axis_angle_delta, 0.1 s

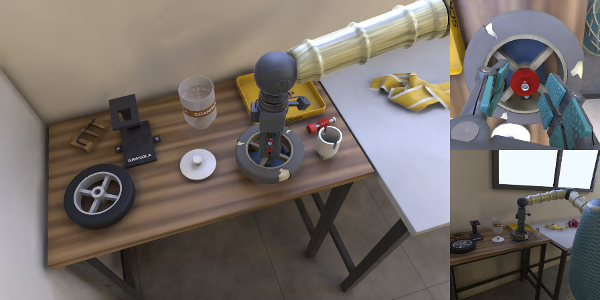R 655 -226 896, -1 1 -100, -64 77 1, 52. Camera 349 189 1612, 43 -37 -82, -71 -70 -6

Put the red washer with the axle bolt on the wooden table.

position: -0.1 -0.1 -0.6; rotation: -0.15 -0.23 -0.96 0.2
